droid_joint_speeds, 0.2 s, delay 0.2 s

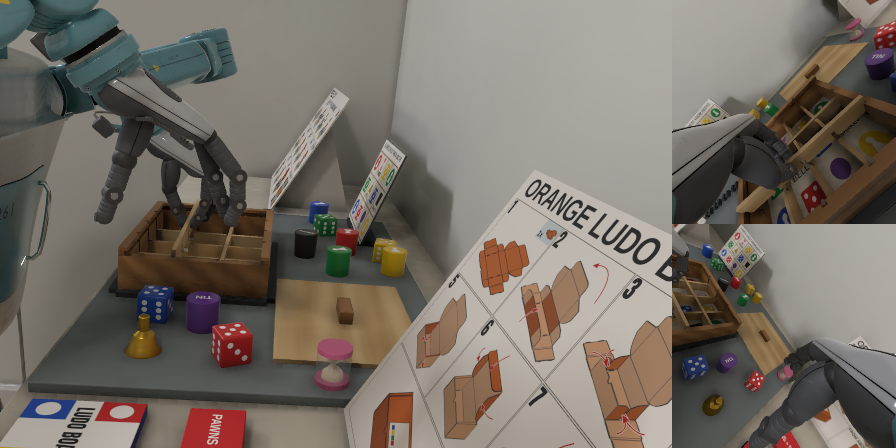R joints 104 84 -50 128 96 -85 26, 455 -322 184, 0 0 -100, 94 34 0, 96, tips 15 -12 123, 21 106 124, 4 106 125. L joints 128 15 -93 132 72 -96 115, 427 17 82, 2 3 -100, -100 3 -1, 1, tips 16 -40 124, 21 -56 125, 4 -56 125. Torso joints 129. Base. Camera 557 -915 347, 10 96 -26, 99 -8 10

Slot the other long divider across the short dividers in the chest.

[0.00, 0.00, 0.00, 0.00, 0.00, 0.00, 0.00, 0.00, 0.000, 0.000, 0.000, 0.000, 0.000, 0.000, 0.000, 0.000, 0.000, -0.02, -0.01, -0.02, 0.01, -0.03, 0.00, 0.03, 1.00, 0.000, 0.000, 0.000, 0.000, 0.000, 0.000, 0.000, 0.000, 0.000, 0.000, 0.000, 0.000, 0.00]
